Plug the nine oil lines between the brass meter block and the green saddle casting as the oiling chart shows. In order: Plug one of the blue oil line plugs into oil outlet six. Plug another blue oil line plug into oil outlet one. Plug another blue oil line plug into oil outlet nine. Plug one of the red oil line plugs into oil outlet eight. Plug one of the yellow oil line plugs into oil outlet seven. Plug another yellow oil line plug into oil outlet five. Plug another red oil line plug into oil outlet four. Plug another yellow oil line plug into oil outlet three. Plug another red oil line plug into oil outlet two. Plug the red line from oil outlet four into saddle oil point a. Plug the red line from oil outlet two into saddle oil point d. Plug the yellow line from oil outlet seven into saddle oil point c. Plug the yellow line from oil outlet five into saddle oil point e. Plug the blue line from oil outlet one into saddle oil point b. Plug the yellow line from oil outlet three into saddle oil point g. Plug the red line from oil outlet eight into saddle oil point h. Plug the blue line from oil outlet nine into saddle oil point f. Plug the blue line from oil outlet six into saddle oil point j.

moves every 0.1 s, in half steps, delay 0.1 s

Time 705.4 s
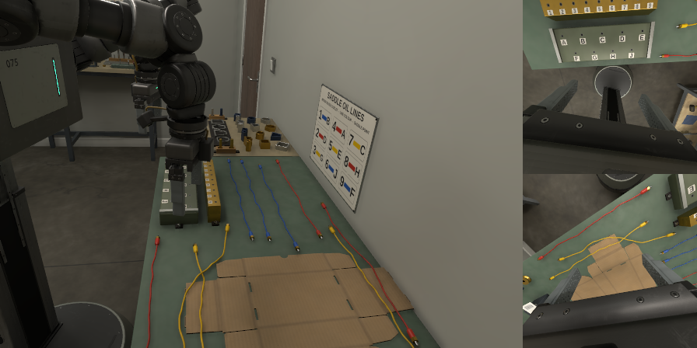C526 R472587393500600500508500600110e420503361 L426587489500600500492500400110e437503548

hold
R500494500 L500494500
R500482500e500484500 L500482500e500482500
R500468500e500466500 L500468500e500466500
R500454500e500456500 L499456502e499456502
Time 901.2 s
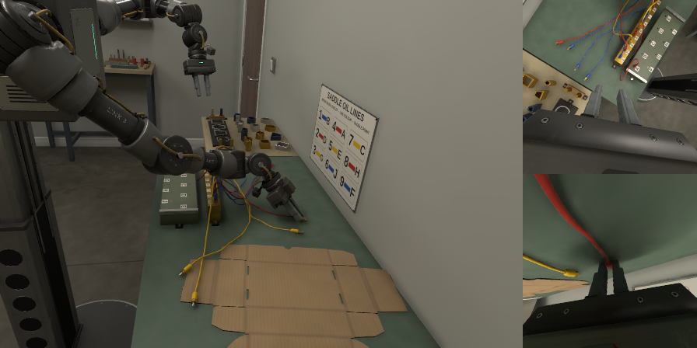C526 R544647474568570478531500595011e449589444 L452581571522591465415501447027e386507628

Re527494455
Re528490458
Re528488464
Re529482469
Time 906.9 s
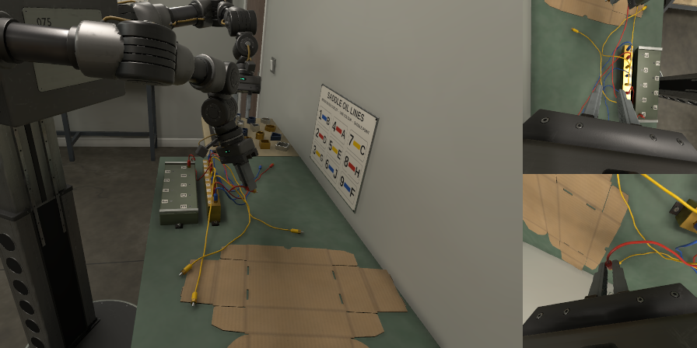C526 R503608446542589482443542570011e451524407 L490581512502591459400500497027e462507594

hold
hold
hold
hold
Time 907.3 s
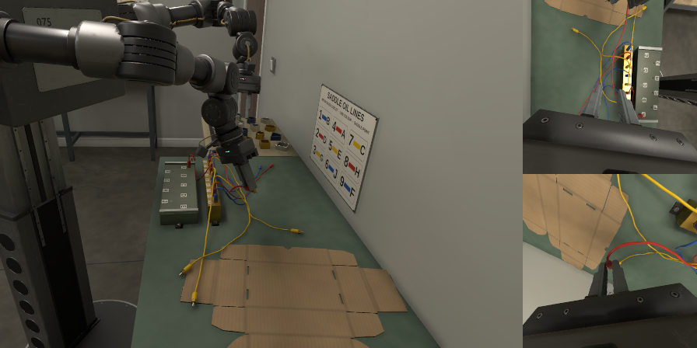C526 R503608446542589482443542570011e451524408 L490581511502591459400501497027e462507594

R489500504496480505500
R478502508493460509500
R470502509490444510500
R465500508490434510500
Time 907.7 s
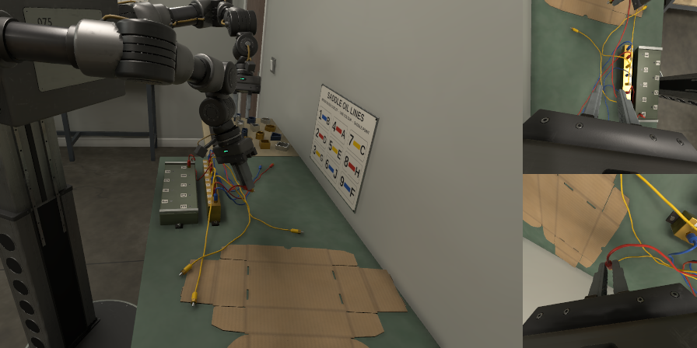C526 R500609447542590486431541560011e451523405 L490581512502591459400500497027e462507594

R463500512490430510500
R463502514488430509500e498476470
R462502516489428504500
R463502514490430503500
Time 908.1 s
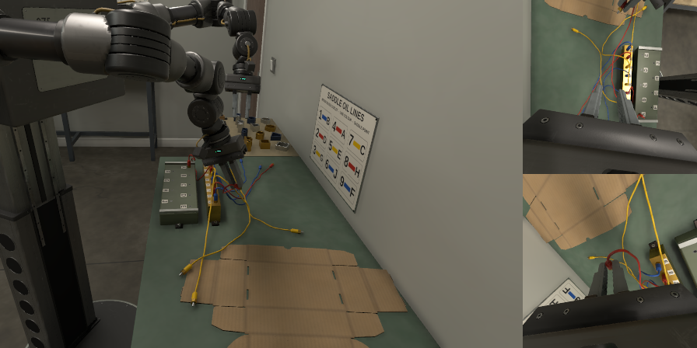C526 R493609450540592499409539513011e451519398 L490581511502591459400500497027e462507594

R465502513490430500500
R465500513492428497500
R462500513492428494500e495488468
R462500513492428491500e493486469
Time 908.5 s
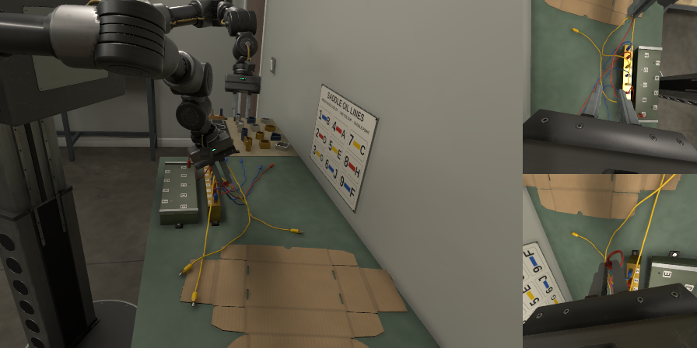C526 R485609453537592513416539462011e450516390 L490581512502591459400500497027e462507594

R462500513493428489500e495492473
R463500514493428487500e493494469
R463500514494430482500e494496472
R462500513495430481500e494498472
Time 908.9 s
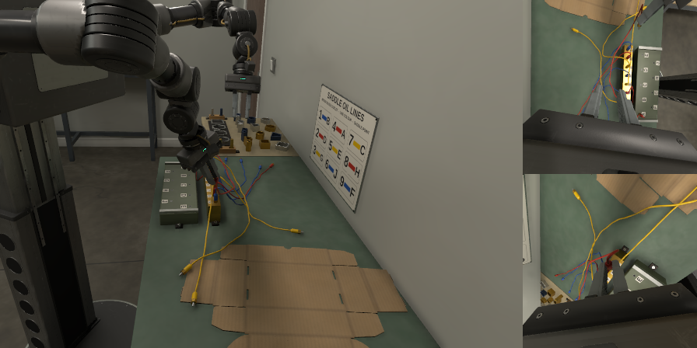C526 R476609456533590527452541422011e449514385 L490581512502591459400501497027e462507594

R462500513496430479500e493504469
R462500513496432476500e494508472
R463500512495432473500e494510475
R463500514498432470500e492510471
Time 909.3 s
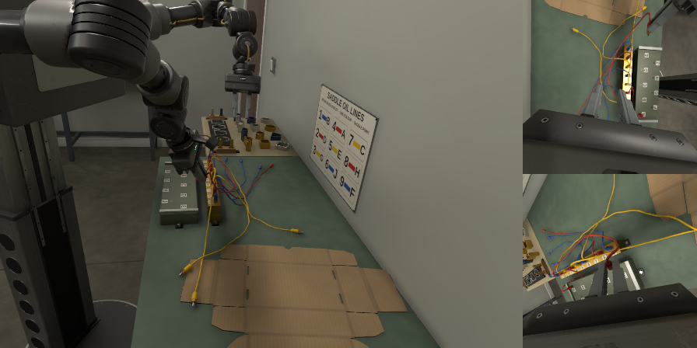C526 R468610459530586540504541409011e448514379 L490581511502591459400500497027e462507594

R463500514499434469500
R462498513499436466500
R463498512498438463500
R463500512500438462500
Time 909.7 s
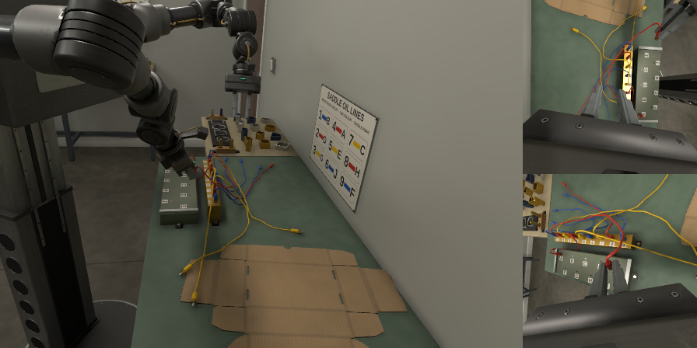C526 R460609462527580553557531424011e446517373 L490581512502591459400500497027e461507594

R463502514501440460500
R464506517501444460500
R474528523501458470500e490570484
R487548526502474481500
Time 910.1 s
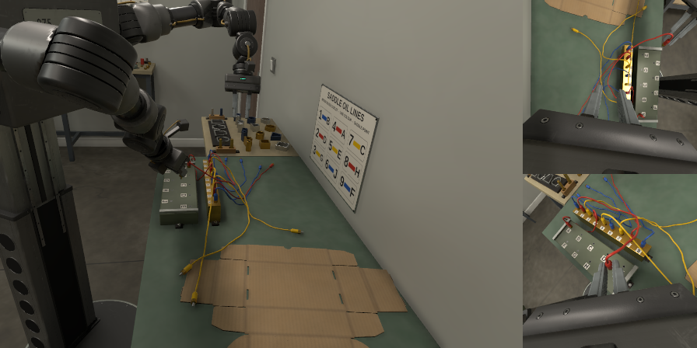C526 R452610465524573564590508458011e444525367 L490581511502591459400501497027e461507594

R497546520500488490500
R500528513
R499514507500500500500
R499508504
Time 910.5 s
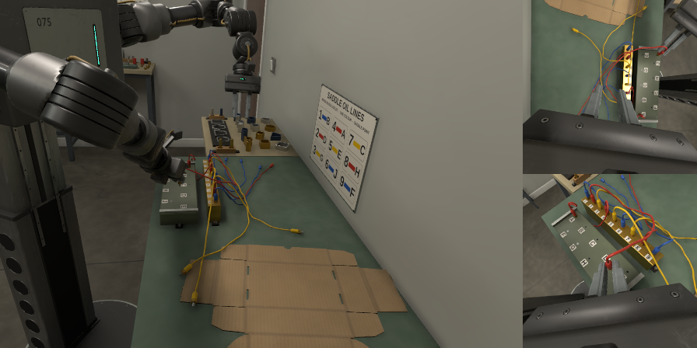C526 R451619470522571567595500468011e443537368 L490581511502591459400500497027e462507594

hold
hold
hold
hold
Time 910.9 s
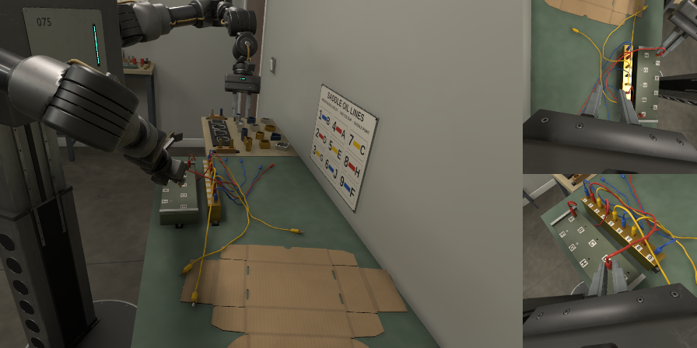C526 R451620470522571567595500469011e443539368 L490581511502591459400501497027e462507594

R505500517
R511502534
R514506547
R518512552
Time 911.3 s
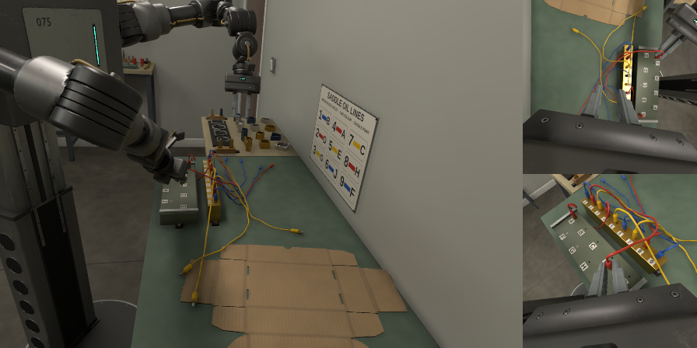C526 R452620474522571567595500469011e444539372 L490581511502591459400501497027e462507594

R515528540
R509542525
R504544511e496534518
R500538503e496526512
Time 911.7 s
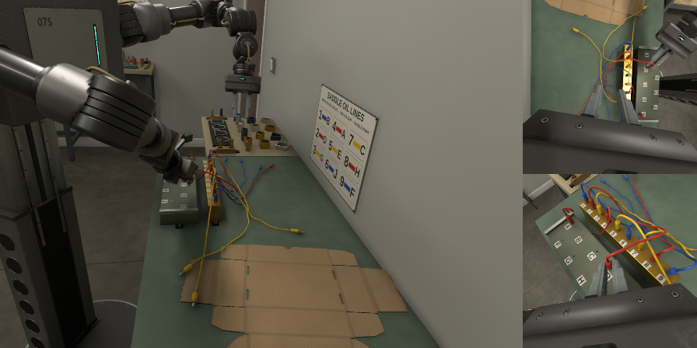C526 R455626483522571567595500469011e446545381 L490581512502591459400500497027e462507594

R498524499
R498516499
R501512498
R500510500
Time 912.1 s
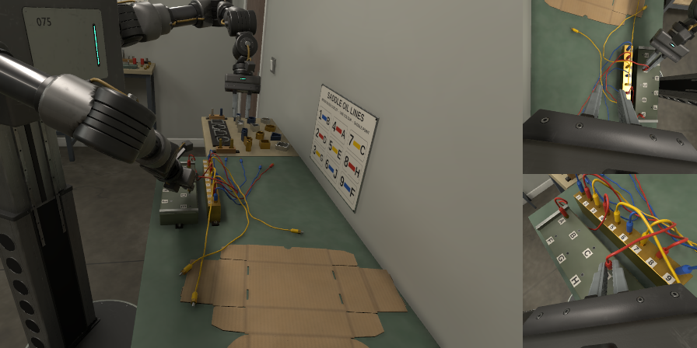C526 R455632483522571567595500469011e445549382 L490581511502591459400501497027e462507594

R498508499
R498506499
R498508499
hold
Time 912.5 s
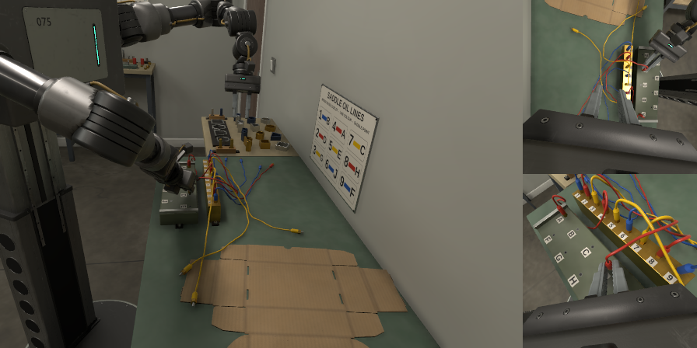C526 R455633483523570567595500468011e444551382 L490581511502591459400501497027e462507594

hold
hold
R499506502
R499510502e496514499
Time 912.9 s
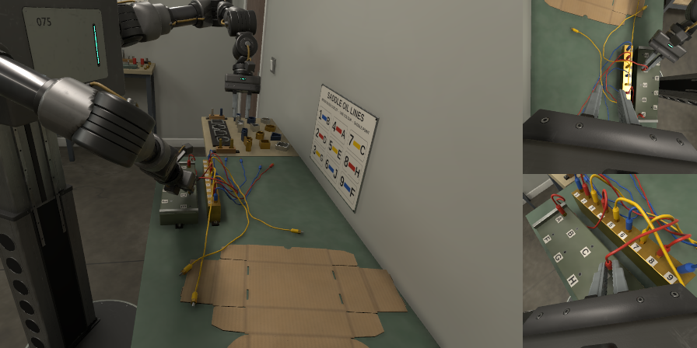C526 R455634483523570567595500468011e444551382 L490581511502591459400501497027e462507594

R499514502e491524495
R499516502e489526494
R499518502e491522498
R499522502
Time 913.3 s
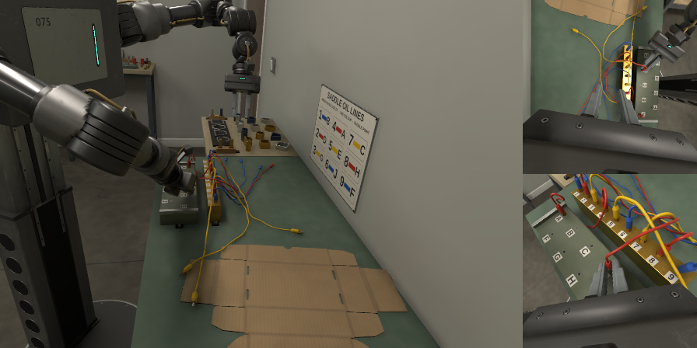C526 R455634483523570568595500468011e443554381 L490581511502591459400501497027e462507594

R499520502
R499522502
R499526502
R502500501499500502500
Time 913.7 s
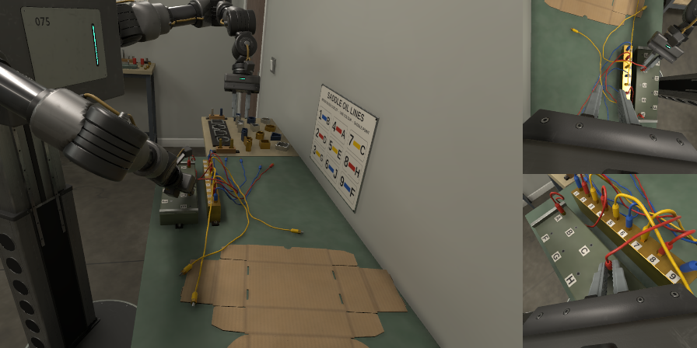C526 R455635483523569569595500468011e442556380 L490581511502591459400501497027e462507594

R500500500496500502500
hold
hold
hold
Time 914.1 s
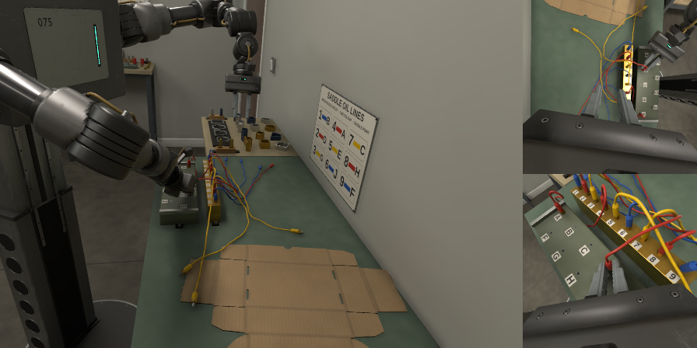C526 R455635483523570568595500468011e442555380 L490581512502591459400500497027e461507594

hold
R499500502499500502500
hold
hold
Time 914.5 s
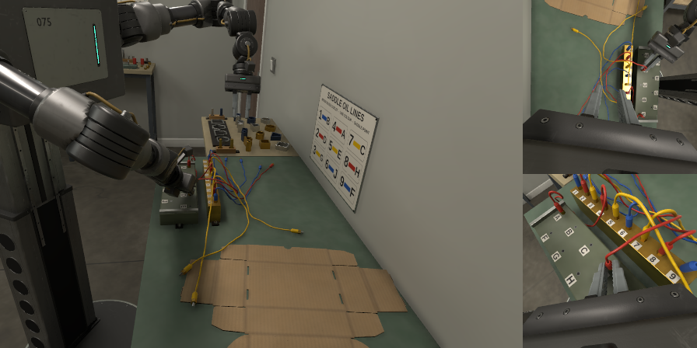C526 R455635483523570567595500468011e442555380 L490581512502591459400501497027e462507594

hold
R499498502500500500510
R499498502500500500508
hold
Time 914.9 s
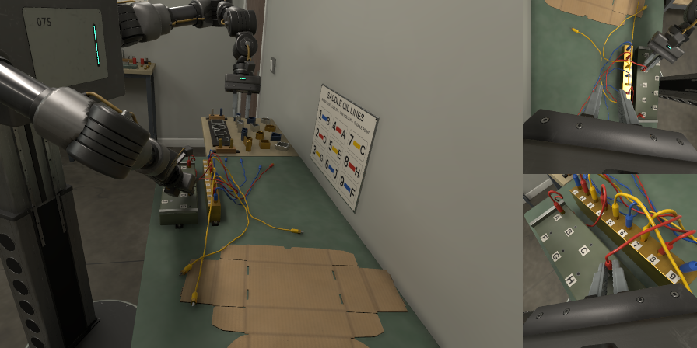C526 R455635483523571567595500468011e442555381 L490581511502591459400501497027e462507594

R500500500
R498496496 L498502493
R492470478 L493516467500506500500
R488440460499500502508 L487532436499512502500
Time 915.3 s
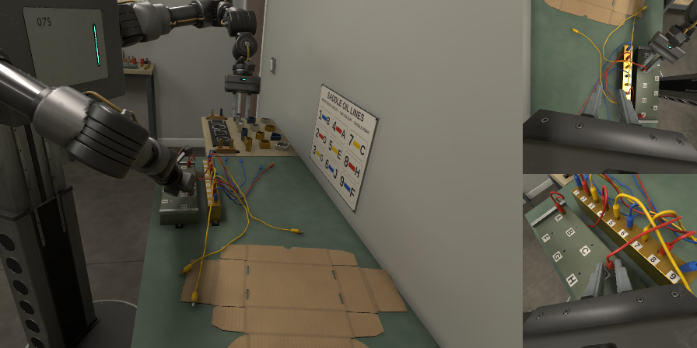C526 R454634483522571567595500468019e442555380 L490582510502591459400501497027e462507594

R491412453501508508500 L480548406499516502500
R492398448504520518500e505408451 L478556386499520502500e575512404
R491420434505536532500 L476558382497522500500e571518396
R491448417507550546500 L473558382497522500500e566530384
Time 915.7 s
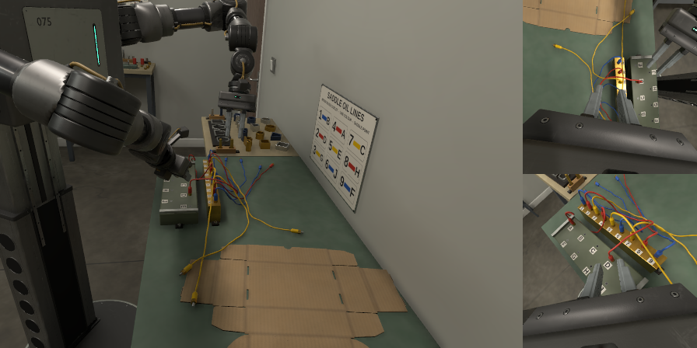C526 R452615472523572566590510458027e443540370 L486593489495591459401499511027e475509578

R489468410509558550500 L473558385496520502500e555538388
R487472406509562550500 L474558381494520501500e546542386
R488472405509562550500 L474560381494522501500
R490474409510562549500 L476558382494522501500
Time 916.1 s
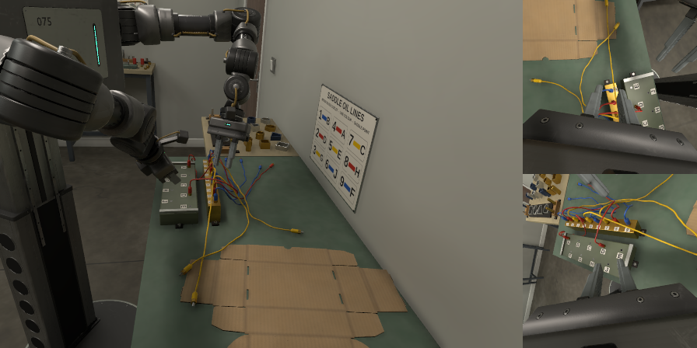C526 R450607452523576561555541427027e437529354 L480606464487590458404499527027e488516553

R490474409509564547500 L476558385494520501500
R489474407509564547500e447450438 L476558385494520501500e505548380
R489474407508564545500e443448440 L476558382494520501500e496546375
R489474407510566543500e438454443 L476558385494518498500e487550381
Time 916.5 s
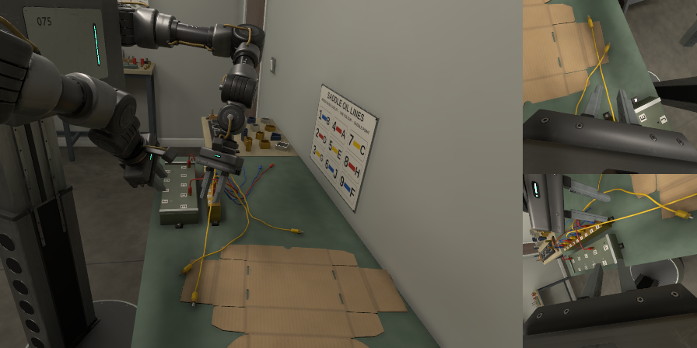C526 R448602432524580555498557418027e426520339 L475619438478588457409498542027e491528527

R487474409511566541500 L479550397496512499500e480546403
R489472410509566540500 L484542416496506499500e478538414
R489472410508566539500 L490532439e480528441
R491474411508566539500 L493522457
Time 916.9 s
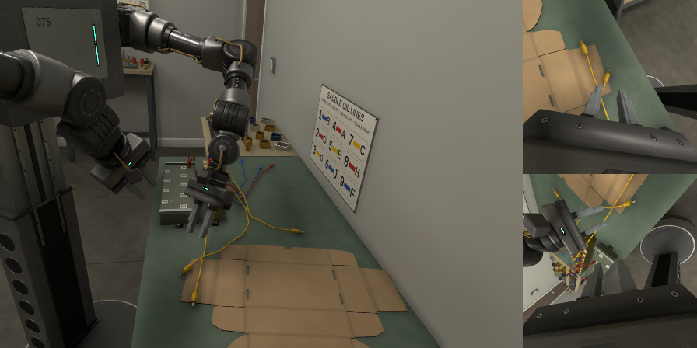C526 R445596411525584549443553438027e411510326 L470629417475587457413500550027e487537504

R489474410509568537500 L497512472500500500500
R492472407510570536500 L497508485
R492472407511570534500e419492470 L501504493
R490474409510572533500e421500471
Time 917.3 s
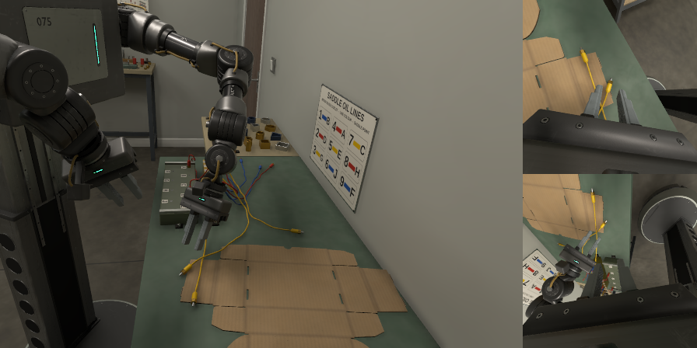C526 R443589391525587543408536482027e393504317 L469632411475587457413499550027e485541496

R490474409508572532500e428496479
R491474411509570530500e435492485
R492476420509562527500
R493480431506554522500
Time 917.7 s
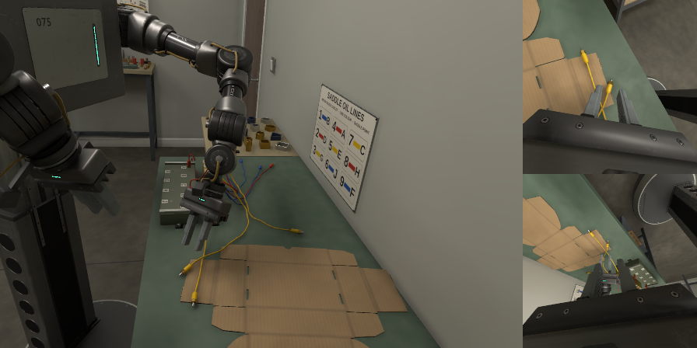C526 R441584372526590536407512535027e376504312 L469632411475587457413500550027e484541496

R495486448503540515500
R498490463504528511500
R499494479502518507500
R499496489500510503500
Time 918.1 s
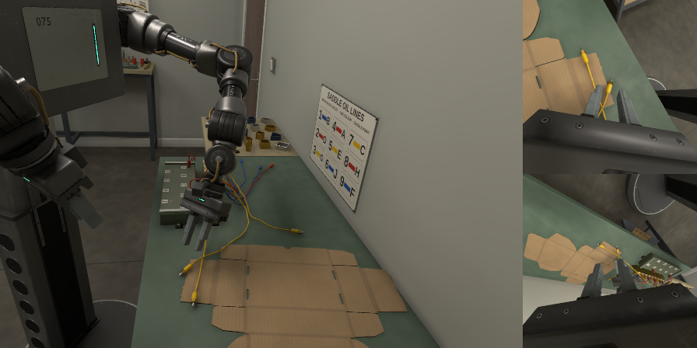C526 R439581361525591533420501559027e369504311 L469632411475587457413500550027e484541496

R501498496
hold
hold
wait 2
R500498503
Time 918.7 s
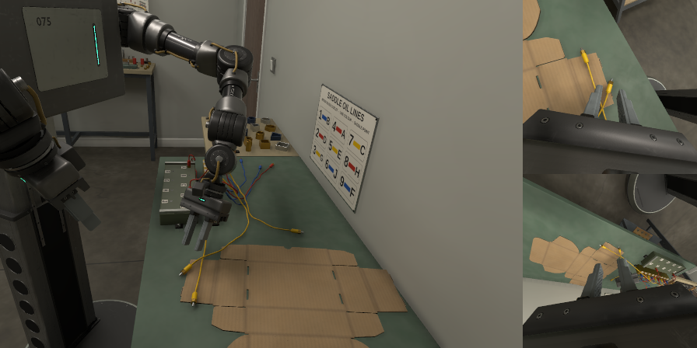C526 R440580360526591532421500561027e368504311 L469632411475587457413500550027e484541496

R499498504
hold
hold
hold
L497510498495504503500
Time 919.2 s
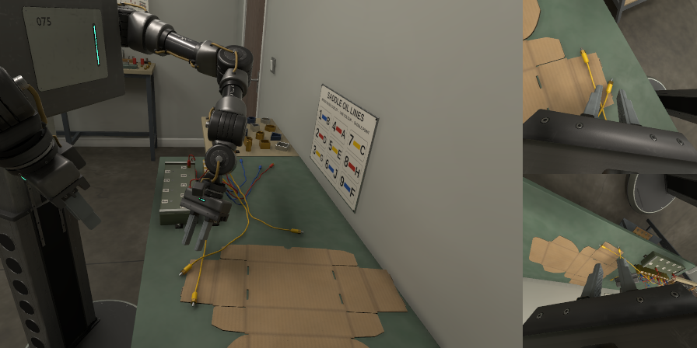C526 R439580361526591532421501561027e368504311 L469632411475587457413500550027e484541496

L494522495487508507500
L492530491481512511500
R502500501 L490534490479514514500
L489542489478514516500
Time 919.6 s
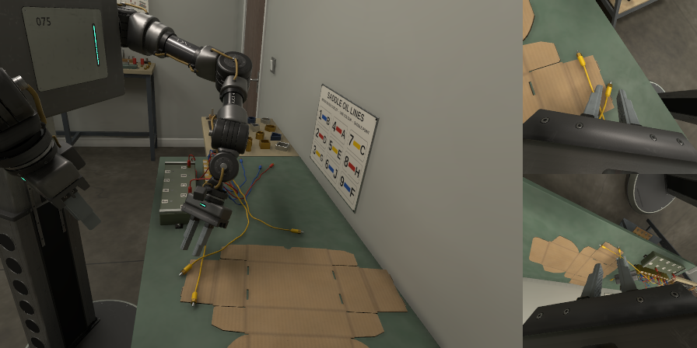C526 R439580360526591532421501561027e368504311 L468636410468581451416500555027e484547498

L490548490480512512500
L492542494488506509500
L497528498496502502500
L498516499
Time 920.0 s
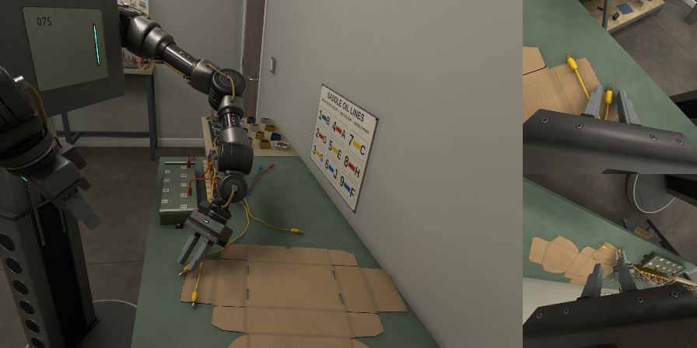C526 R440580360526591532421500561027e368504311 L466646408456571444421500561027e479558497

L500508500
hold
L500508500
L500508500502498501473
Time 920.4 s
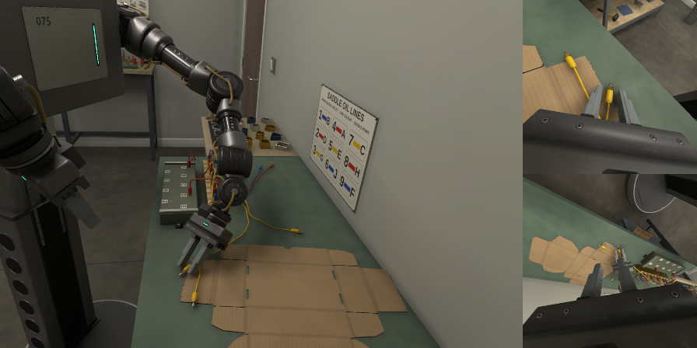C526 R439580361526591532421501561027e368504311 L466647408457570444421501562027e478560496

hold
hold
hold
hold
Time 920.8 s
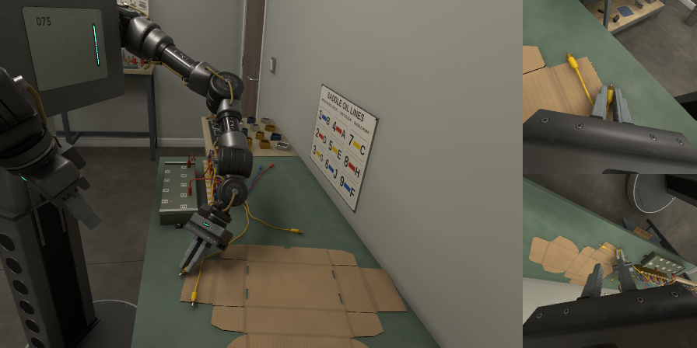C526 R439580361526591532421501561027e368504311 L466647407457570443421501561011e478560497

hold
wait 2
L499470504
L504432508
L530406523e539428538
